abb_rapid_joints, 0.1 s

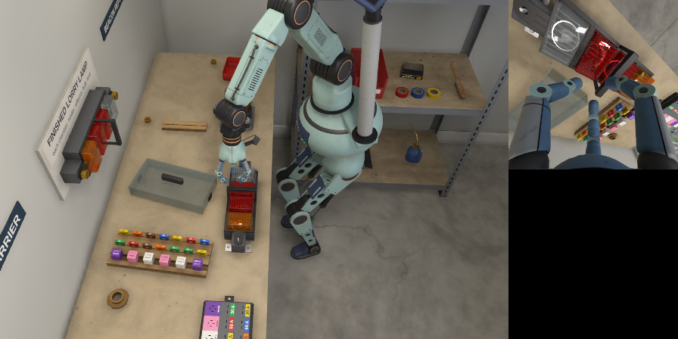R joints -33 24 108 2 36 -49, 390 286 136, 3 14 -99, 18 97 14, 40, tips 0 -27 146, 25 15 146, -24 15 147. Torso joints 271. Base. Camera 539 1276 1323, -14 -64 -76, -98 22 0
MoveAbsJ [-32.5,23.8,107.9,2.2,35.8,-48.9], vmax, fine, tool0;
g_MoveTo 40.0;
Set_thumb [0.0,-27.2,146.0];
Set_index [24.7,14.6,146.3];
Set_middle [-24.1,14.7,146.7];
Set_torso [271.2];
Set_base [0.0,0.0,0.0];

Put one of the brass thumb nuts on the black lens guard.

MoveAbsJ [-25.9,24.1,106.4,3.9,38.6,-63.6], vmax, fine, tool0;
g_MoveTo 38.5;
Set_thumb [0.0,-27.9,146.7];
Set_index [23.9,13.7,145.9];
Set_middle [-23.5,14.5,146.5];
Set_base [0.1,0.1,0.0];
